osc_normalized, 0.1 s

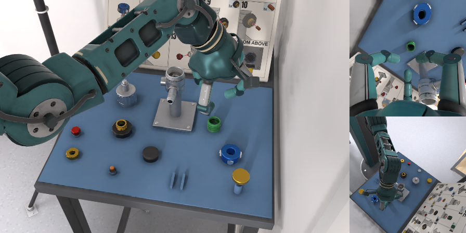R 550 -310 81, 8 -4 -100, -34 94 -6, 38, tips 0 -27 137, 24 14 137, -23 13 136. Base. Camera 14 -358 613, 65 16 -74, 23 -97 -1

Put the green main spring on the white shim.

[-0.016, -0.007, -0.063, 0.023, 0.030, 0.005, 0.49, 0.000, 0.000, 0.000, 0.000, 0.000, 0.000, 0.000, 0.000, 0.000, 0.000, 0.000, 0.000]
